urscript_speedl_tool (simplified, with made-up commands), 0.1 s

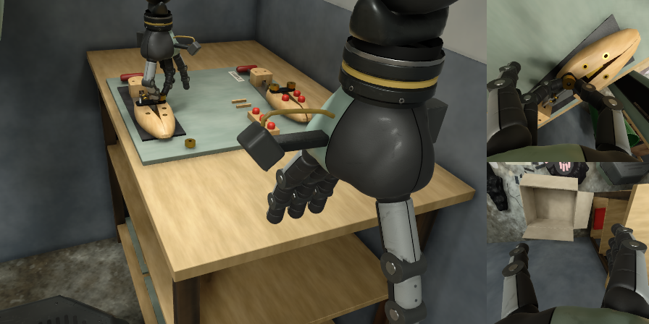R 97 247 259, 0 100 0, -41 0 91, 126, tips 0 -75 145, 23 74 147, 0 74 147, -23 74 147. L -167 398 925, -1 100 -2, -39 -2 -92, 16, tips 0 19 144, 23 -78 145, 0 -14 145, -23 -87 142. Base. Camera 467, 3 53 85, 100 -6 0

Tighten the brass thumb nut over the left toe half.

right: speedl(in_tool([0.000, 0.000, 0.000, 0.00, 0.00, 0.00]), a=5)
right: rq_move(0)
right: set_thumb([0.000, 0.000, 0.000])
right: set_index([0.000, 0.000, 0.000])
right: set_middle([0.000, 0.000, 0.000])
right: set_ring([0.000, 0.000, 0.000])
left: speedl(in_tool([-0.003, -0.004, -0.014, 0.00, 0.00, 0.00]), a=5)
left: rq_move(222)
left: set_thumb([0.000, 0.000, 0.000])
left: set_index([0.000, 0.000, 0.000])
left: set_middle([0.000, -0.012, -0.008])
left: set_ring([0.000, 0.012, -0.004])
set_base([0.000, 0.000, 0.00])
